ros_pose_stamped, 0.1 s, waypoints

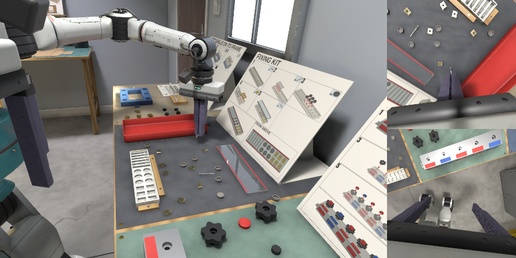R 342 -149 213, 0 0 -100, 0 -100 0, 128. L 479 423 46, 1 0 -100, -95 31 0, 2. Base. Camera 567 -304 412, -13 89 -44, 99 16 3
right_pose: {position: {x: 0.3416, y: -0.1495, z: 0.2135}, orientation: {x: -1.000, y: 0.000, z: 0.000, w: 0.001}}
right_gripper: {position: 0.1280}
left_pose: {position: {x: 0.4791, y: 0.4228, z: 0.0464}, orientation: {x: -0.586, y: 0.811, z: 0.000, w: 0.003}}
left_gripper: {position: 0.0024}
base: {forward: 0.0000, left: 0.0000, turn_left: 0.000}

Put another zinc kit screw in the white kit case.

right_pose: {position: {x: 0.3416, y: -0.1488, z: 0.2134}, orientation: {x: -1.000, y: 0.000, z: 0.000, w: 0.001}}
left_pose: {position: {x: 0.4461, y: 0.3765, z: 0.0532}, orientation: {x: -0.794, y: 0.608, z: 0.001, w: 0.001}}
left_gripper: {position: 0.0000}
base: {forward: -0.0005, left: -0.0001, turn_left: 0.000}
